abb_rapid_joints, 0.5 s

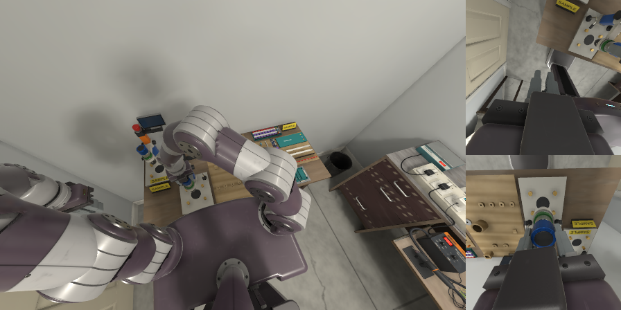R joints -49 30 28 90 -2 32 -140, 332 118 246, 2 0 -100, -17 99 -1, 45. L joints 47 0 0 135 0 45 -39, 232 372 416, 0 0 -100, 14 -99 0, 13. Torso joints 915. Base. Camera 7 -17 926, 50 -14 -86, -27 -96 0
T_ROB_R: MoveAbsJ [-48.9,29.9,28.3,89.5,-1.5,31.7,-139.6], vmax, fine, tool0;
T_ROB_R: g_MoveTo 44.8;
T_ROB_L: MoveAbsJ [47.2,-0.2,-0.3,135.4,0.4,45.0,-39.4], vmax, fine, tool0;
T_ROB_L: g_MoveTo 12.7;
Set_torso [915.4];
Set_base [0.0,0.0,0.0];

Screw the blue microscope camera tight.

T_ROB_R: MoveAbsJ [-49.0,29.7,28.8,89.1,-1.6,31.7,-77.5], vmax, fine, tool0;
T_ROB_R: g_MoveTo 34.9;
T_ROB_L: MoveAbsJ [47.2,-0.2,-0.3,135.4,0.4,45.0,-39.5], vmax, fine, tool0;
Set_base [0.0,0.1,0.0];
